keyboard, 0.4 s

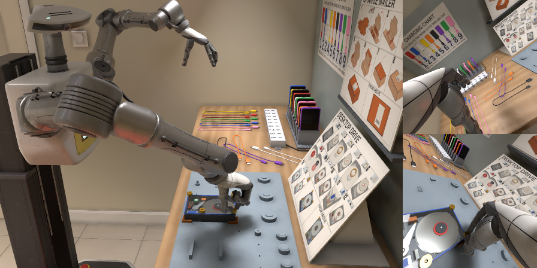R 79 609 912, 2 100 1, 87 -3 49, 1, tips 18 38 123, 19 62 124, 7 49 68, -11 46 60. L -18 326 1559, 0 100 0, -100 0 9, 104, tips 9 10 133, 25 -112 135, 6 -113 135, -11 -113 131. Base. Camera 662, -1 38 92, 100 2 0

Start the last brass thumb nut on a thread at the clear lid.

R> a1 f1 s1 e14 x1 thumb 1 3 -2 index 1 -3 -2
